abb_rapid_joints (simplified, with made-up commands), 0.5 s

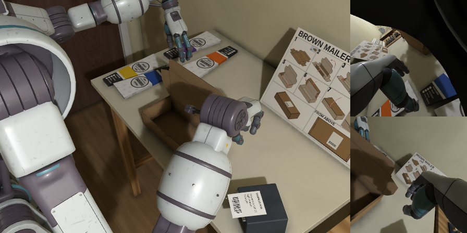R joints 7 32 7 133 36 -78 5, 531 -299 984, 16 5 -99, 95 25 17, 26, tips 21 35 153, 30 81 154, 6 82 155. L joints 57 34 -36 69 86 -93 -82, 724 260 910, 0 -2 -100, 17 98 -2, 96, tips 21 0 153, 30 -116 155, 5 -117 154. Torso joints 548. Base. Camera -52 -816 1762, 42 61 -67, 79 -61 -7
T_ROB_R: MoveAbsJ [7.2,31.9,6.8,132.7,36.4,-77.6,4.5], v10, fine, tool0;
T_ROB_R: g_MoveTo 26.4;
T_ROB_R: Set_thumb [21.4,34.7,153.1];
T_ROB_R: Set_index [30.1,81.2,154.5];
T_ROB_R: Set_middle [6.3,81.8,154.5];
T_ROB_L: MoveAbsJ [57.2,34.1,-35.7,69.5,85.8,-92.7,-81.6], v10, fine, tool0;
T_ROB_L: g_MoveTo 96.3;
T_ROB_L: Set_thumb [21.1,0.2,153.4];
T_ROB_L: Set_index [30.1,-116.3,154.7];
T_ROB_L: Set_middle [5.4,-116.5,154.4];
Set_torso [548.4];
Set_base [0.0,0.0,0.0];

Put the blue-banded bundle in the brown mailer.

T_ROB_R: MoveAbsJ [7.3,31.9,6.7,132.5,36.4,-77.6,4.5], v10, fine, tool0;
T_ROB_R: g_MoveTo 26.2;
T_ROB_R: Set_thumb [21.5,34.4,153.2];
T_ROB_R: Set_index [30.1,81.4,154.5];
T_ROB_R: Set_middle [6.3,81.1,153.7];
T_ROB_L: MoveAbsJ [55.4,34.3,-35.4,67.8,85.2,-90.6,-83.4], v80, fine, tool0;
T_ROB_L: g_MoveTo 96.4;
T_ROB_L: Set_thumb [21.2,0.2,153.4];
T_ROB_L: Set_index [30.1,-116.5,154.7];
T_ROB_L: Set_middle [5.5,-116.5,154.3];
Set_base [0.4,0.1,0.0];
